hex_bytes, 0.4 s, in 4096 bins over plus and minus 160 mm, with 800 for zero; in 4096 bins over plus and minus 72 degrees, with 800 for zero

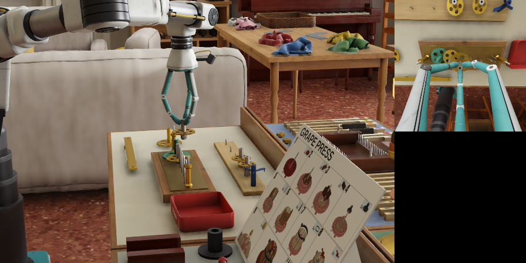R -46 447 1781, 0 100 0, -36 0 -93, 9, tips 0 -11 199, 9 6 199, -10 6 199. Camera 616, 0 26 97, 100 2 0

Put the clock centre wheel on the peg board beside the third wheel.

A304408CF800800800FFF800800800800800800800800800
